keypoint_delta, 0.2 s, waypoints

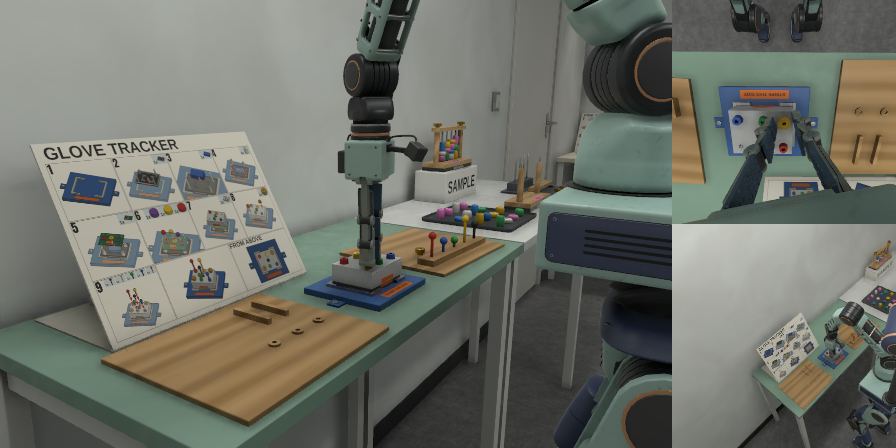R 58 243 902, 2 100 -1, -32 0 -95, 27. Base. Camera 1147, 0 22 98, 100 -1 0

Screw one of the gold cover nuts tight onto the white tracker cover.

R500499499478500504522500500 B500500500
